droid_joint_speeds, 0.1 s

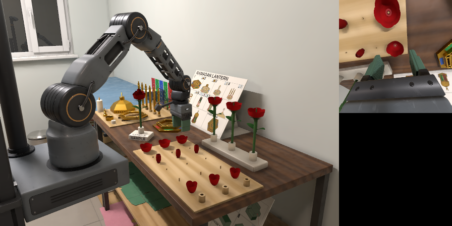R joints -12 43 92 -1 44 21, 552 100 89, 1 -1 -100, 15 99 -1, 62. Torso joints 586. Base. Camera -167 -760 476, 58 76 -28, 79 -61 -2

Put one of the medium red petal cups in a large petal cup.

[-0.01, 0.16, -0.02, 0.00, -0.13, 0.02, 0.34, 0.000, 0.000, 0.000, 0.00]
